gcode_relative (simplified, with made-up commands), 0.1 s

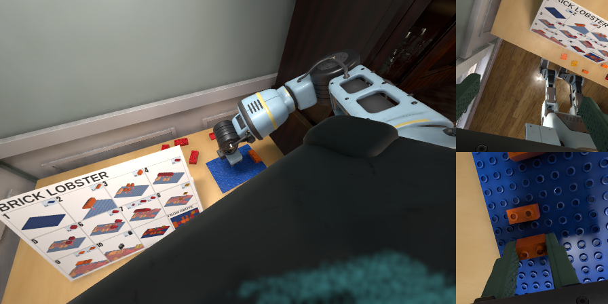R 454 -272 38, 14 -20 -97, -98 8 -16, 30. L 371 333 633, 0 0 -100, 0 -100 0, 110. Base. Head -35 54. Camera 150 -42 611, 48 -34 -81, -58 -82 0

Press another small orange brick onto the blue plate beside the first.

T1 G91 G1 X-0.5 Y-0.1 Z-3.9 A0.0 B0.0 C0.0 S0.4
